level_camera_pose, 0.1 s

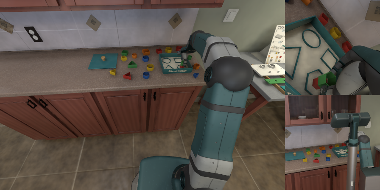R 284 457 689, 16 99 1, -6 0 100, 17, tips 15 24 124, 15 68 126, 7 44 72. Base. Head 6 50. Camera 1426, 0 76 65, 100 0 0
R571614422516599501494500600017t500500500i500500500m500500500 B500500500 E500500

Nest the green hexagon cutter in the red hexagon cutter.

R571618422517599501494500600013t500503500i500498499
